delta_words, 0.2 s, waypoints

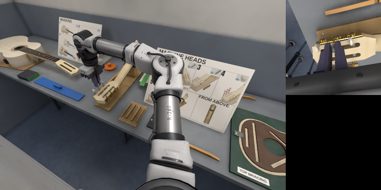R -235 444 523, -1 100 -1, 44 2 90, 7. Camera 1416, 0 71 71, 100 0 0

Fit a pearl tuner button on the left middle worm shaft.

R down 5 cw 1 tipright 1 close 7
